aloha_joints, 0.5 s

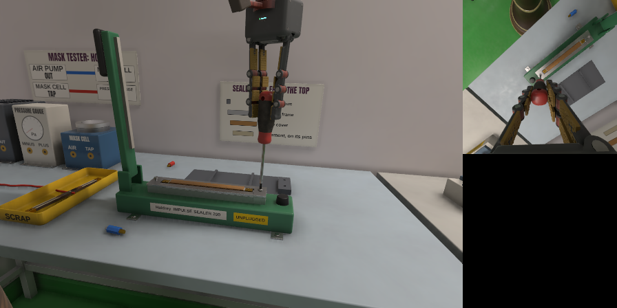R joints 44 10 27 86 0 56 5, 449 -401 247, 0 0 -100, 76 65 0, 31. Torso joints 268. Base. Camera -34 -313 296, 96 -4 -29, -4 -100 3
[0.768, 0.180, 0.474, 1.508, 0.004, 0.975, 0.092, 0.24, 0.268, 0.000, 0.000, 0.000]

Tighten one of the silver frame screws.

[0.768, 0.169, 0.481, 1.522, 0.005, 0.955, 1.324, 0.00, 0.268, 0.000, 0.000, 0.000]
